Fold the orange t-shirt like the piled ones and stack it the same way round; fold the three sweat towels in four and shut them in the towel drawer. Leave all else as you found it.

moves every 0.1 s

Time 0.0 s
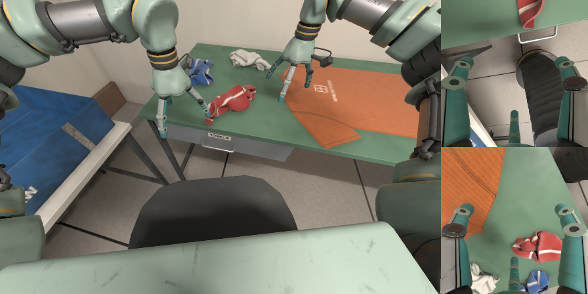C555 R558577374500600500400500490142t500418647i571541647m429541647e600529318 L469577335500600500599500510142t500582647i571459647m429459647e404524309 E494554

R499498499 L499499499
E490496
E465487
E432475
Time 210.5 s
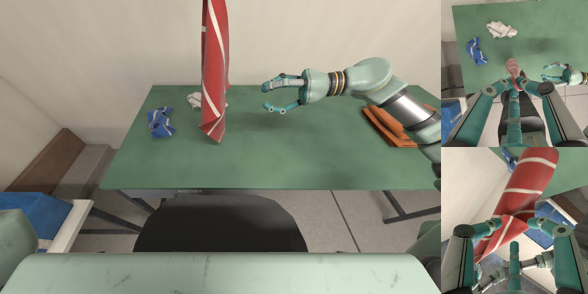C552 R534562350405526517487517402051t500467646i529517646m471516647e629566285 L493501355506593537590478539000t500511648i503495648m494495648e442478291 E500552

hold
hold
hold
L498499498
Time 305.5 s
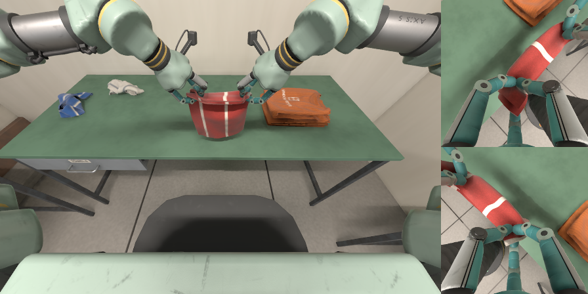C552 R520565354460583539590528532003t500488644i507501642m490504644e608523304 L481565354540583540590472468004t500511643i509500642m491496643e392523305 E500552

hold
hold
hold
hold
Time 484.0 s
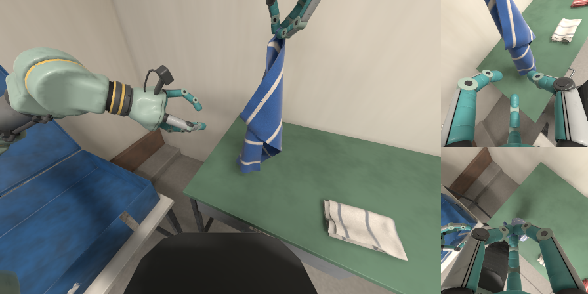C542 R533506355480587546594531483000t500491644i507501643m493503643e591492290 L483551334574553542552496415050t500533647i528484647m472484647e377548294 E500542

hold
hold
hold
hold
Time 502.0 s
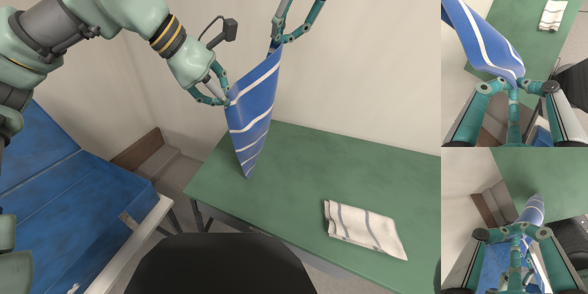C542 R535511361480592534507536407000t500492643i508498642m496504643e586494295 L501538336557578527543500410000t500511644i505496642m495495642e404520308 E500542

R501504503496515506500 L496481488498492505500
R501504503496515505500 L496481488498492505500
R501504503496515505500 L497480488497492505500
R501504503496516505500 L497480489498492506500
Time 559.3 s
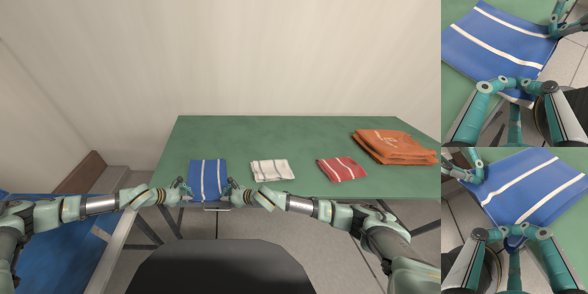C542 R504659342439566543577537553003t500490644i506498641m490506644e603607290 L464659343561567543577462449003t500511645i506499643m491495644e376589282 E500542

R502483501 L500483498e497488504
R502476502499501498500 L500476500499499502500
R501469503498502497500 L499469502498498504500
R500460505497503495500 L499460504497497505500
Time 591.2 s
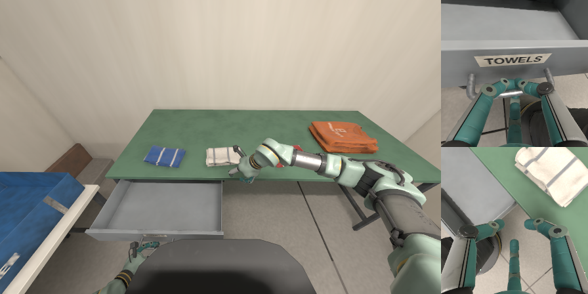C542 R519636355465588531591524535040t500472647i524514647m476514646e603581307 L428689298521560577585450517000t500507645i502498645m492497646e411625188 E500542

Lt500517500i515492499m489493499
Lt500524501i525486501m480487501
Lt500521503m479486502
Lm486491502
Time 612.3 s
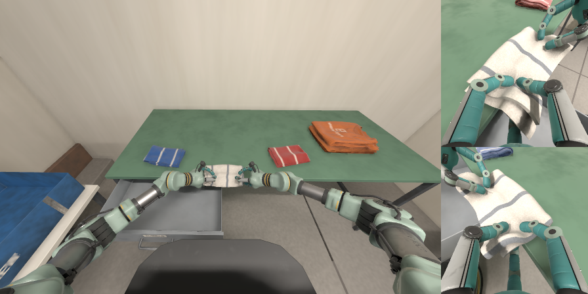C542 R525660369431553549571541557017t500482644i514507644m486508644e608602290 L489660369569554548571459443011t500513643i512497642m488493643e407620284 E500542

R501498498498501500500t500516492i479489487m521489487 L498498498498499500500t500497499i493500498m507504497
R502499498t500510496i485494493m515493493 Lt500498500i496498499m505502499
Rt500505499i491499497m509495496 Lt500499500i498497500m503502499
Rt500502500i494501498m507497498 Lt500499501i499497501m502501500
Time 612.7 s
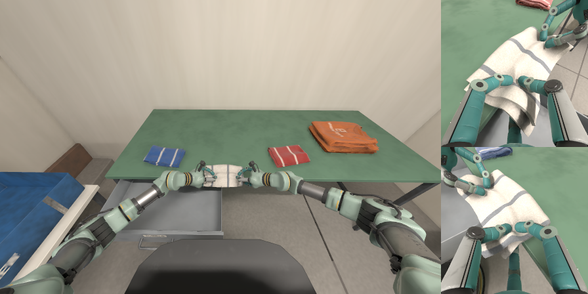C542 R525660369431554548572542556012t500485644i513502644m487507644e608602290 L489660369569554548572458444015t500516645i513496644m486492645e407620285 E500542

Rt500506498i490499496m510495495 Lt500496499i496499499m506503498
Rt500516491i478492486m523488485 Lt500485493i483507490m519511489
Rt500527483i467486473m534481472 Lt500474484i470514478m531518476
Rt500527482i466485471m534481470 Lt500471480i466516471m535520469
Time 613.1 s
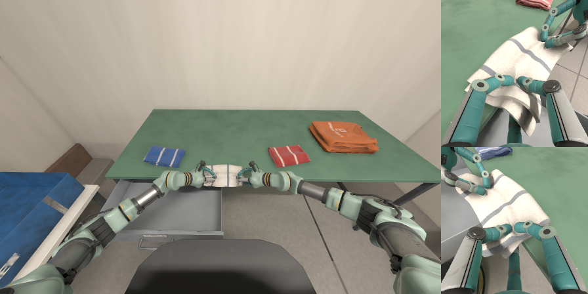C542 R525660369431554548572542556007t500488643i510499642m488507644e608602290 L489660369569554548572458444010t500513645i512497643m488494644e407620285 E500542

Ri469489474m534480470 Lt500472481m534519470
Rt500524483i472493478 Li468514473
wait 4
Rt500525483
hold
hold
Rm533479470
hold
hold
R501494498500501499500 L498494499
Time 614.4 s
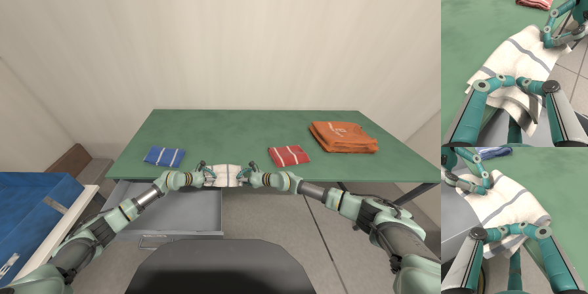C542 R525660369431554548572542556006t500489644i507494639m490508644e608602290 L489660369569554548572458444009t500512644i511498643m488494644e407620285 E500542

R501490497499501498500 L498490498500500501500
R500485497499501498500 L498485497499500502500
R499482497499501498500 L499483497
R499480497499501498500 L499481496499499502500e498496504
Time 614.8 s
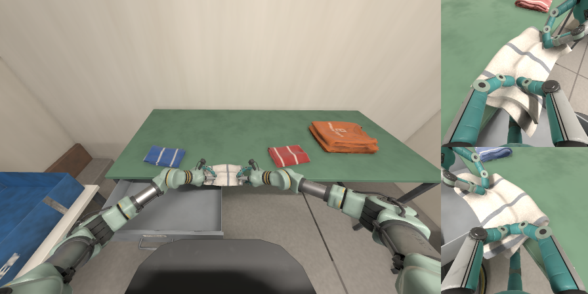C542 R525657368432556548573542554006t500489643i507494639m490508644e609600291 L489656369568556547572458445009t500512644i511498643m488494644e406618285 E500542

R500480496499501498500 L500480495499499502500
R501480493498502497500 L501480493499500503500
R502480489498502496500 L502480490498500504500
R503479485498503496500 L504480485497500504500
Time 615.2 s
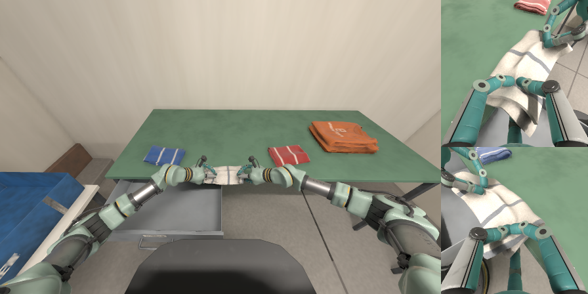C542 R525651366435559548575541552006t500489643i507494639m490508644e611597290 L490651366566559546574459446008t500512644i511498643m488494644e404617286 E500542

R505480480497503496500 L505480480497500505500
R507481477497504496500 L506481477497500505500
R508482475497503495500 L507483475497500505500
R509486475497503495500 L507486475497500504500
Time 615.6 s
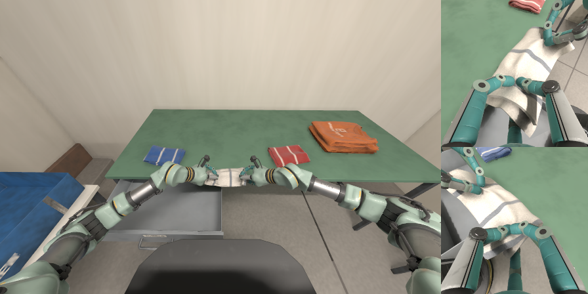C542 R527645359440564548579539547006t500489643i507494639m490508645e615596287 L492645359563564544576461447008t500512644i511498643m488494644e402615287 E500542

R508489476497503495500 L507489476497500504500
R508493477496503495500 L507493478497500505500
R507495479496504494500 L506495480497500505500
R507497480495504494500m533478469 L506497481496500506500
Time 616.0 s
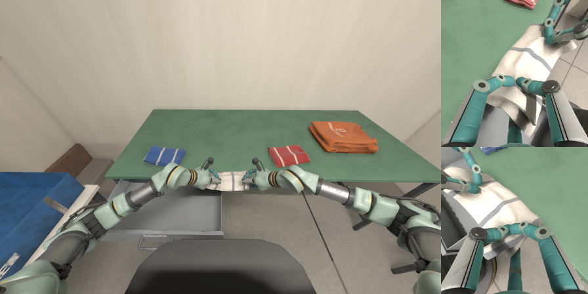C542 R530643352445569547583536543006t500489643i507494639m490508645e619594285 L495643352560568542577463449008t500512644i511498643m488494644e402614288 E500542

R506498482495504494500 L506498482496500506500
R505498484494504494500 L505498484496500506500
R504498487495504494500m533478468 L504499486497500505500
R503498491496503495500 L502498491498500504500
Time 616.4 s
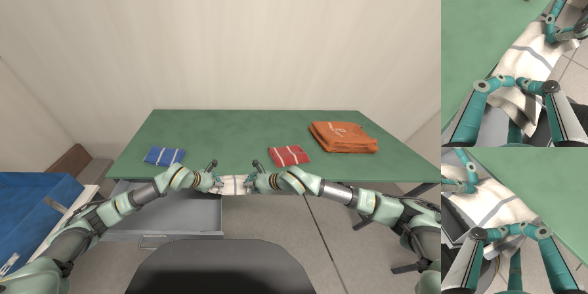C542 R531643348452575546587534537005t500489643i507494639m490508645e619593285 L497643348556573539580466450008t500512644i511498643m488494644e403613290 E500542

hold
hold
hold
Ri472493478
hold
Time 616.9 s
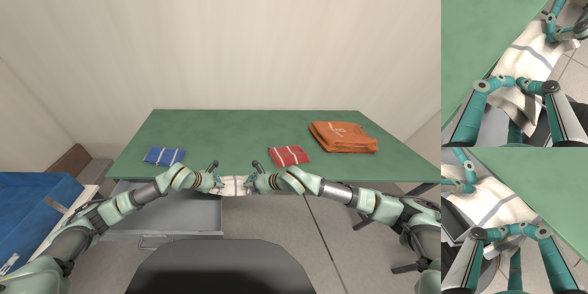C542 R531643347453576545588533535005t500489643i507494639m490508645e619592285 L497643347555574538580466450008t500512644i511498643m488494644e404612291 E500542

L498499499500500500500 B500503500
B500512500
B499526499
B499539499
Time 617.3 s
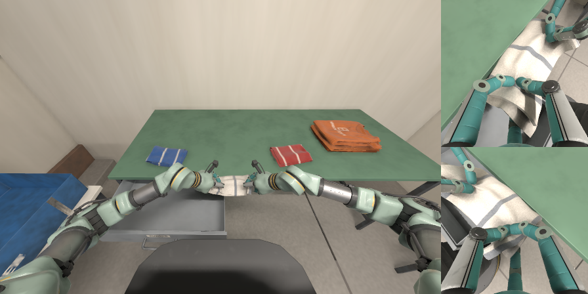C542 R530644347453576545587533535005t500489643i507494639m490508645e618592285 L495643347555574538580467450008t500512644i511498643m488494644e403612291 E500542

B499549500
B499557500
B499561499
B499560499
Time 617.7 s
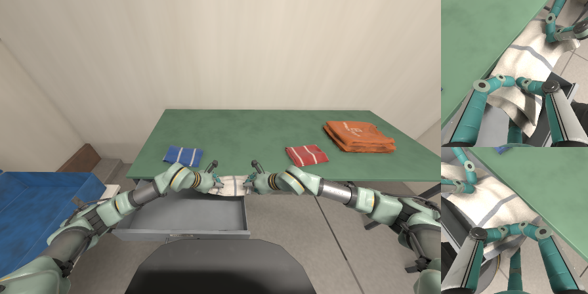C542 R531643347454576545588532536005t500489643i507494639m490508645e623592286 L497643347556574538580466450008t500512644i511498643m488494644e408612291 E500542

B499557499
B499551500
L501498499 B499541500
B499529500
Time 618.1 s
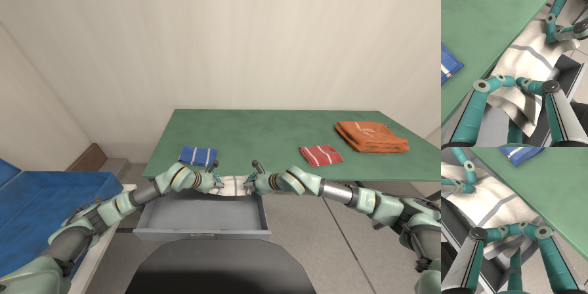C542 R532643347454577545588532535005t500489643i507494639m490508645e623592285 L498643347556574538580466450008t500512644i511498643m488494644e408612291 E500542

B500516500
hold
hold
hold
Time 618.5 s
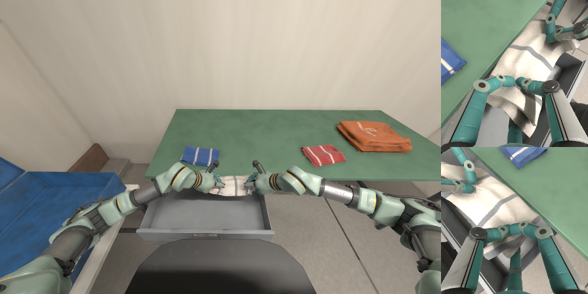C542 R532644347453576545588533535005t500489643i507494639m490508645e619592285 L497643347555574538580466450008t500512644i511498643m488494644e404612291 E500542

hold
hold
hold
hold
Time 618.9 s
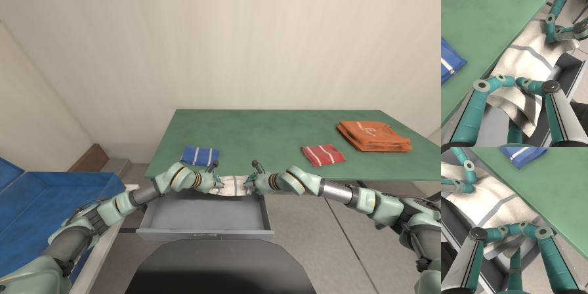C542 R532643347454576545588533535005t500489643i507494639m490508645e620592285 L497643347555574538580466450008t500512644i511498643m488494644e404612291 E500542

hold
hold
hold
hold
hold
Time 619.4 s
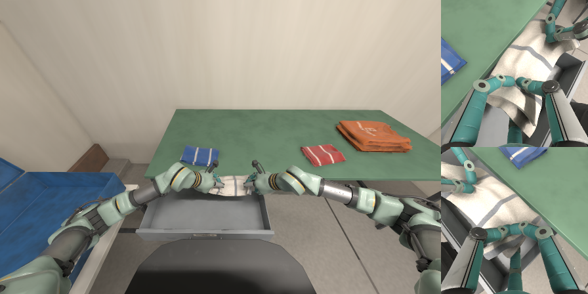C542 R531643347453576545588533535005t500489643i507494639m490508645e619592285 L497643347555574538580466450008t500512644i511498643m488494644e404612291 E500542

R499508500499501499500 L498508500
R498518502498502498500 L498519502499500501500
R498529504497502497500 L497530503499500502500
R498536505497503496500 L496537504499500502500
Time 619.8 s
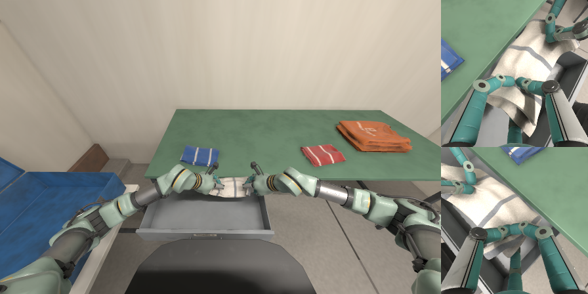C542 R531648348455578544589532534005t500489643i507494639m491508645e617594286 L497648348555575538580466451008t500512644i511498643m488494644e405614290 E500542

R499540505497503496500 L496540505499500502500
R499540505498503496500 L496541504499500503500
R499539504498502497500 L497539504499500503500
R500537504498502497500 L498538504499500503500
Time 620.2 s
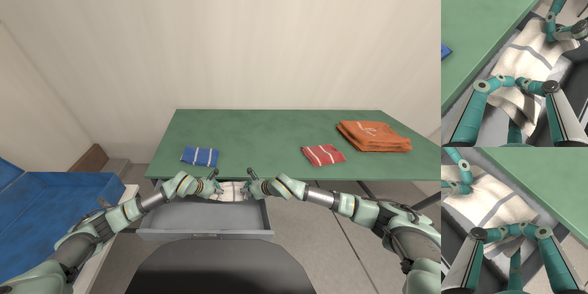C542 R531661349459580543591530530005t500489643i507494639m491508645e613600287 L496661349553576537581467451008t500512644i510498643m488494645e407618287 E500542

R500536504498502497500 L498537504498499503500
R501535504498502497500 L498535504498499503500
R501532504498502497500 L498533503498500503500
R501530502498502497500 L499530502499500503500
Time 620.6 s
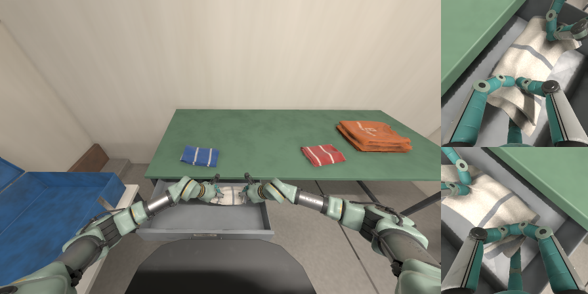C542 R530673351462583542592529527005t500489643i507494639m491509645e608606287 L497673351551578535582468452008t500512644i510498643m488494645e411621286 E500542

R500526500498502497500 L498527500499500503500
R501524498 L498524498
R501522495499501498500 L498521495499500502500
R501520493499501498500 L498520493499500502500
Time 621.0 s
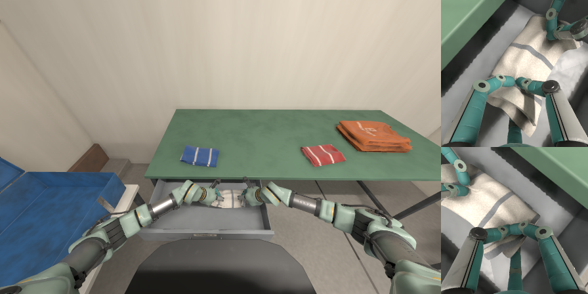C542 R530681351464584541593527525005t500489643i507494639m491509645e604609286 L497681351549580534582470452008t500512644i510498643m488494645e414623285 E500542

R501518492 L498518492499500502500
R501516491499501498500 L498516491
R501513492 L498513492499500502500
R501510493499501498500 L498510493
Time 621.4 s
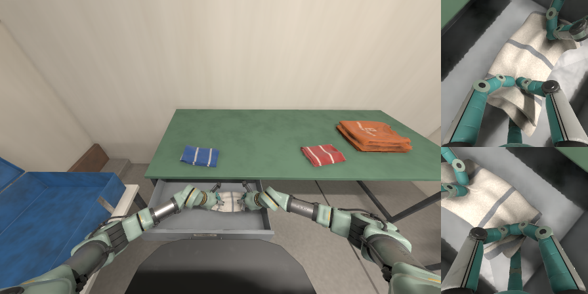C542 R530687349466585540593526524005t500489643i507494639m491509645e603612285 L497687349548581533583470452008t500512644i510498643m488494645e416625284 E500542

L498507495
hold
hold
hold
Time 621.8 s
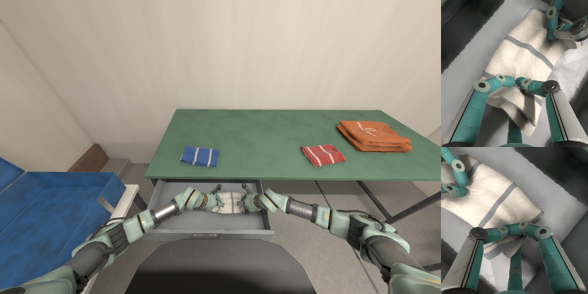C542 R530689348467585540594526523005t500489643i507494639m491509645e602613284 L497689348548581533583471452008t500512644i510498643m488494645e416626283 E500542

R501500499
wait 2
Rt500522485i477492482m529480472 Lt500477485i472513477m531517474
R502499499499500499500t500507495i493500496m513489488 L497499499499500501500t500492494i487504492m515508489
Rt500488502i514512506m491502499 Lt500512501i508492502m494496500
Rt500481503i522517507m483506501 L497499499499500502500t500518503i516487504m486491502
R501499500499500499500t500480503i524519507m483506501 L498499499t500519503i517485504m486491501
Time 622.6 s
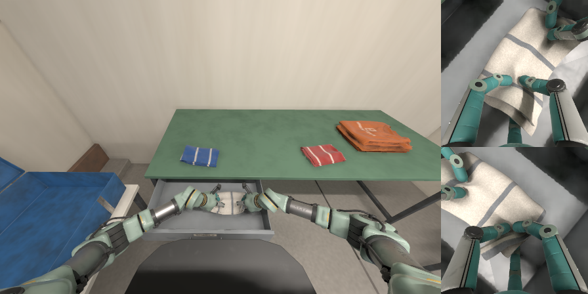C542 R531689348467586539594525523023t500479645i517502643m482511645e602613285 L496689348547582532583471453026t500522645i517492645m481490646e416625284 E500542

R499498499499500499500t500487502i514518504m486506501 L500498499t500512502i513490502m488492501
R499498499499500499500t500497500i503508501m496502500 Lt500503500i504497500m497497500
R499498499499500499500t500502500i497502500m501500500 L500497499500500501500t500498500i500501500m501500500
R499498500499500499500
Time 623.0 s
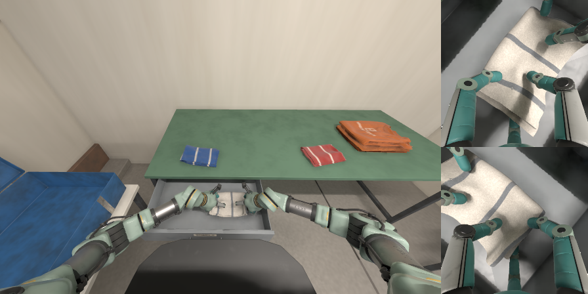C542 R531689348468587538594525523049t500468646i529517647m472516646e602612285 L496689348546583532583472453049t500532647i528484646m472483647e416625284 E500542

R500498500499500499500 Li499501500
R500498500499500499500 L499498500499500501500m501501500
R500497499499500499500
R500497499499500499500 L499497499
